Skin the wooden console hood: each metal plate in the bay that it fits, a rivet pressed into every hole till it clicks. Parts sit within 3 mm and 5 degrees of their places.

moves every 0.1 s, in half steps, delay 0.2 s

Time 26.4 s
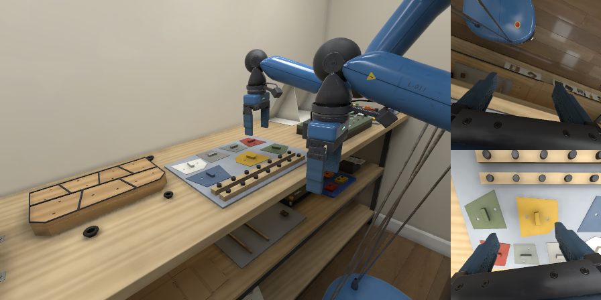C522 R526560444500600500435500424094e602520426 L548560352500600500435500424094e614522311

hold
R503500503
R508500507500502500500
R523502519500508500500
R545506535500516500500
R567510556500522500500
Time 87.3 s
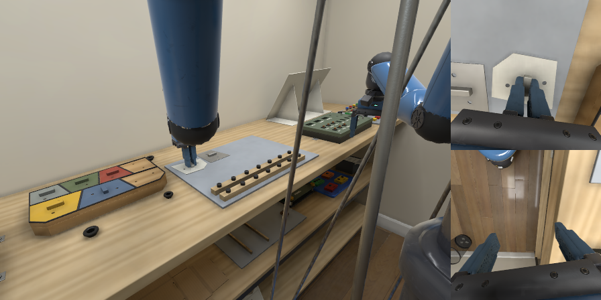C522 R619568429500600500422500563094e604530353 L465584432500600500416500446012e483523354

L494446494
L480442480500498500500
L463452461500496500500
L440472438500494500500
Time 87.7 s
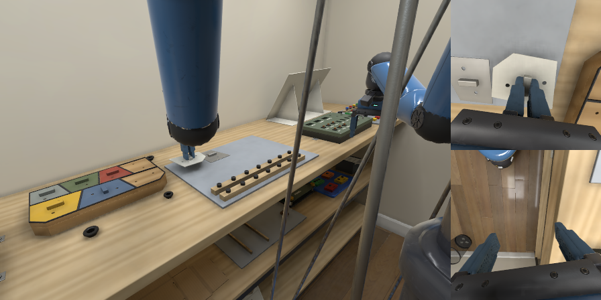C522 R619568429500600500422500563094e604530353 L464575431500600500416500446012e483523353

L418488420498492499500
L409498410498490499500
L413502411500490500500
L428506427499492502500
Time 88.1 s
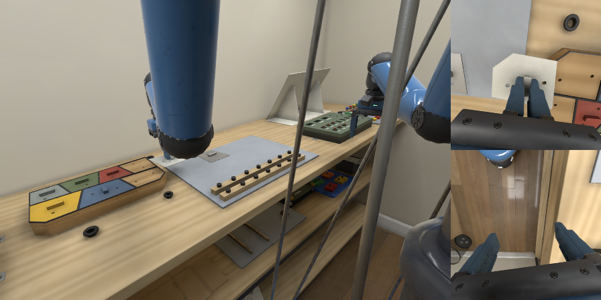C522 R619568429500600500422500563094e604530353 L449569416500600500419500442012e480526346

L449510448
L470512470497498501500
L487508489
hold
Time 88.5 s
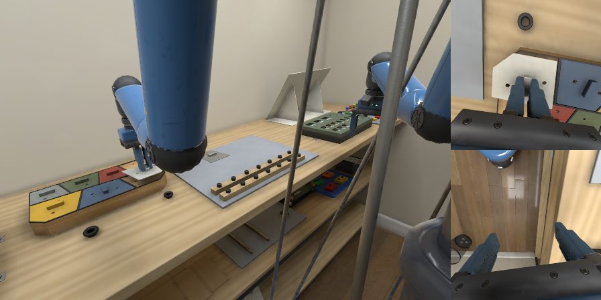C522 R619568428500600500422500563094e604530353 L435571402500600500422500438012e478529337

L500500500
hold
hold
L503502499502500494500
L502506501502500490500
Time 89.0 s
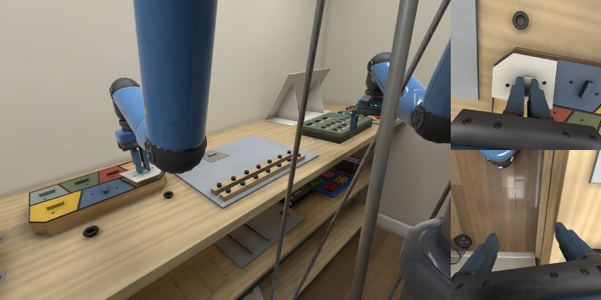C522 R619568429500600500422500563094e604530353 L434572402500600500422500438012e478529337

L500508500500500489500
L500508500
L498508499
L498504499
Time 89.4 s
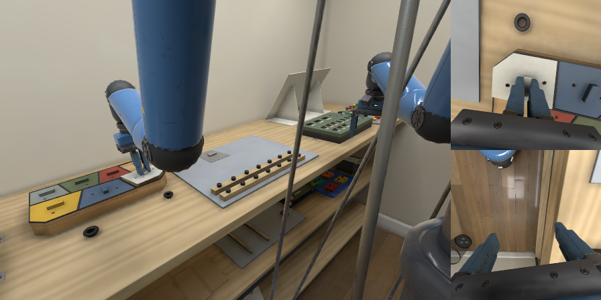C522 R619568429500600500422500563094e604530353 L434574402506600500422505438012e476528337

L496502499
L496502499501500504500
L498504499501500509500
L500506500501500509500
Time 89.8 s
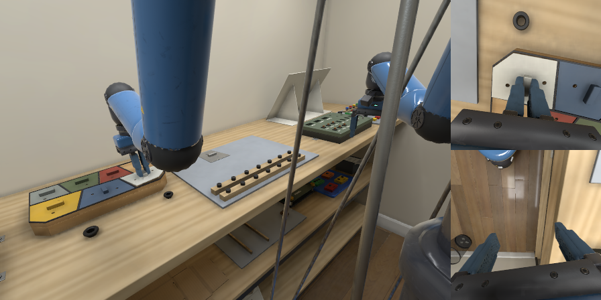C522 R619568429500600500422500563094e604530353 L434575402506600500422505438012e476528337

L502506501500500506500
L503504499
hold
hold
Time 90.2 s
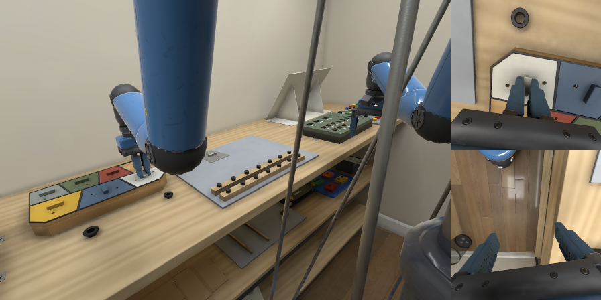C522 R619568429500600500422500563094e604530353 L434576402500600500422500438012e478529336

hold
L502500501500500500510
hold
hold
hold
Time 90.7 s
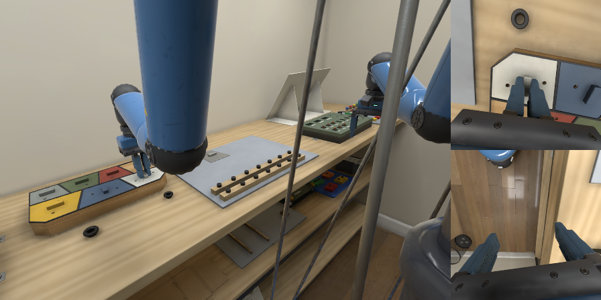C522 R619568429500600500422500563094e604530353 L434576402500600500422500438012e478529336

hold
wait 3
L500492500
L500486500500498500508
L506478506500494500500
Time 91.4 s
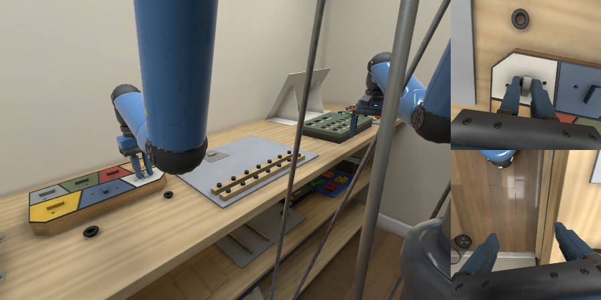C522 R619568429500600500422500563094e604530353 L434576402500600500422500438022e478529336

L517474517500486500500
L535480538500466500500
L555492560500448500500
L574498578500432500500
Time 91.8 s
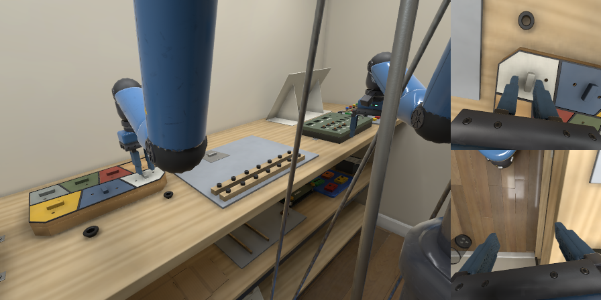C522 R619568429500600500422500563094e604530353 L436572403500600500425500433030e478529337

L587500589500422500500
L589500594502416501500
L591500596502414501500
L591498596501414498500
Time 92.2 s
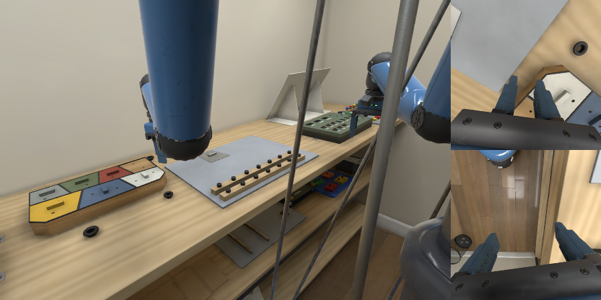C522 R619568429500600500422500563094e604530353 L451571419500600500465499406030e480526346

L589498594501416498500
L582506585502424501500
L571514574502434501500
L549524552503454499500
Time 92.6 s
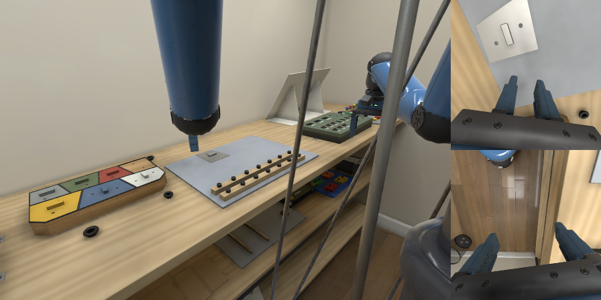C522 R619568429500600500422500563094e604530353 L471571440500600499528499404030e485519362

L528530529503472499500
L510524512
L501510504503496499500
hold
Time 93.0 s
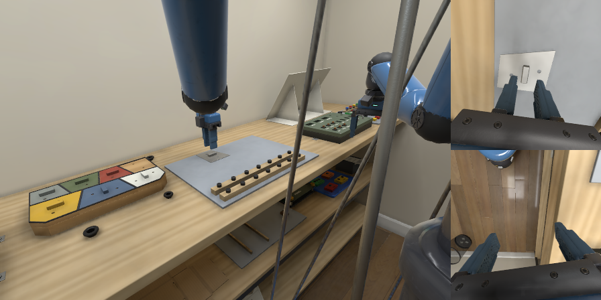C522 R619568429500600500422500563094e604530353 L483576452499600499561500421030e489512372

L499502497500500500500
L500500500
hold
L500500500
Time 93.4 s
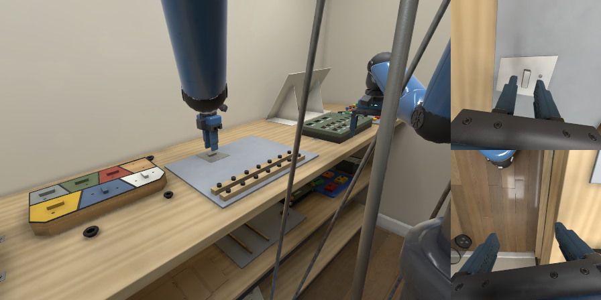C522 R619568429500600500422500563094e604530353 L483577452500600500562500422030e489511373

L499510497
L499522497
L501526498
L500526500500500500470
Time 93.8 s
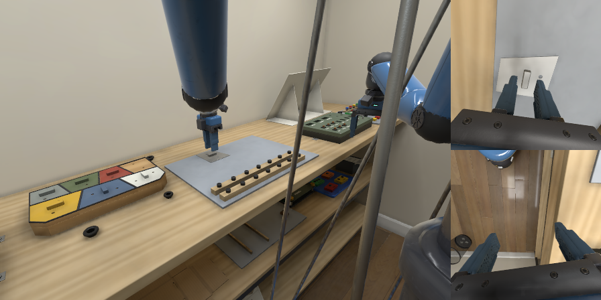C522 R619568429500600500422500563094e604530353 L483578452500600500562500422030e489511373

L500518500
hold
hold
L500500500
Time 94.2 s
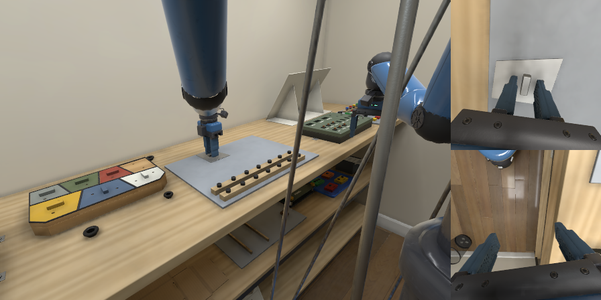C522 R619568429500600500422500563094e604530353 L483584452500600500562500422030e489511374

L500500500
hold
hold
hold
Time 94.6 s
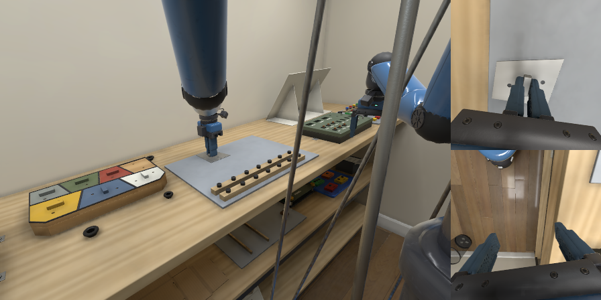C522 R619568429500600500422500563094e604530353 L483584452500600500562500422012e489511374

L500494500
L500484500
L498462499500502500500
L497446497500504500500
L490442492500516500500
L479452488500532500500
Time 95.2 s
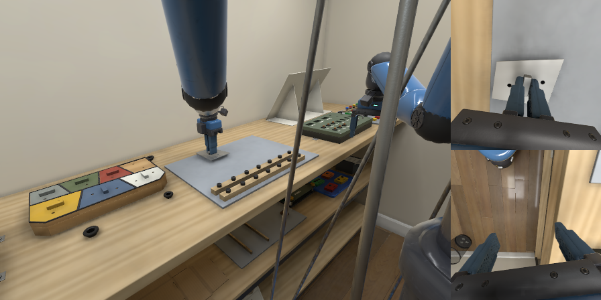C522 R619568429500600500422500563094e604530353 L483578452500600500561500421012e489512372

L464470483500550500500
L452488479498566499500
L447498475498578499500
L444498473500582500500
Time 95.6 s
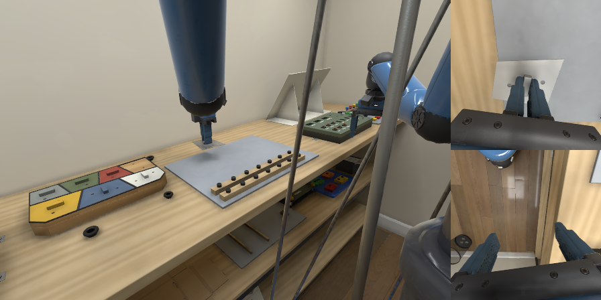C522 R619568429500600500422500563094e604530353 L477570449500600501536501407012e486514369

L444498471499584502500
L444498471499584502500
L444500473500586500500
L444500471500586500500
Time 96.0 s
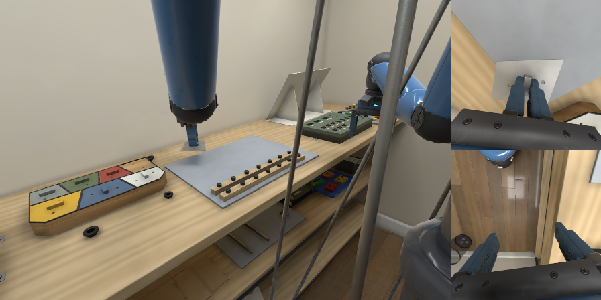C522 R619568429500600500422500563094e604530353 L466569444500600500482500402012e482516366

L444500471500584500500
L442500473500584500500
L442498473500584500500
L444498471499584502500
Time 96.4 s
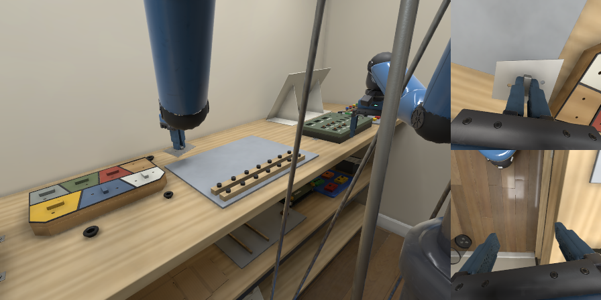C522 R619568429500600500422500563094e604530353 L454570438500600500427500432012e478518362

L444500471499584502500
L444500471500586500500
L444498471500586500500
L444498473500584500500
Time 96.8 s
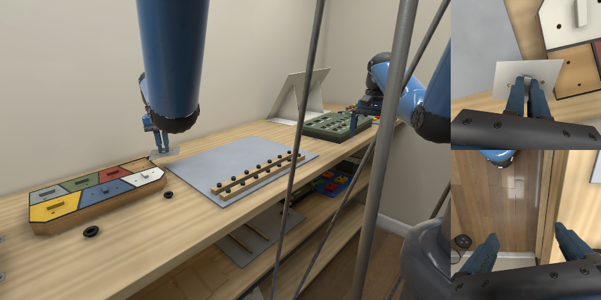C522 R619568429500600500422500563094e604530353 L441570432500600500401500489012e473518359

L444500473500582500500
L449504475499576502500
L461508479501560503500
L471510485500544500500
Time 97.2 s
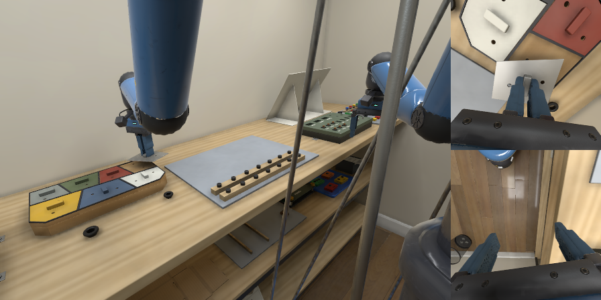C522 R619568429500600500422500563094e604530353 L429570426501600500414501551012e468518357

L484508492500526500500
L492502497500512500500
hold
hold
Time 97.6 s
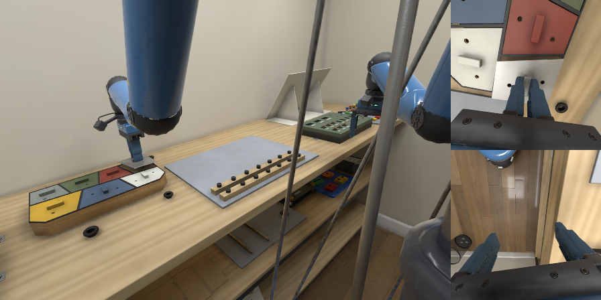C522 R619568429500600500422500563094e604530353 L422572423501600500437500578012e465518356

hold
L501504498495500502500
L501508498490500503500
L500510500491500501500
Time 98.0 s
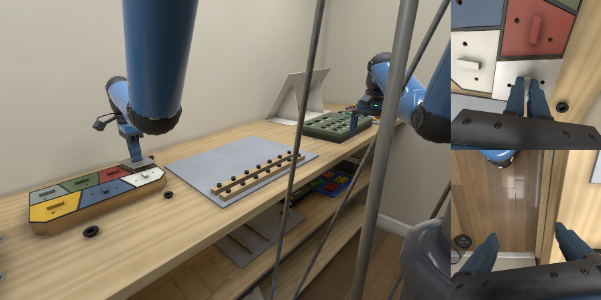C522 R619568429500600500422500563094e604530353 L421572423500600499438501578012e465518356

L502510501494500500500
L501506503
L501502503
L499502502502500501500
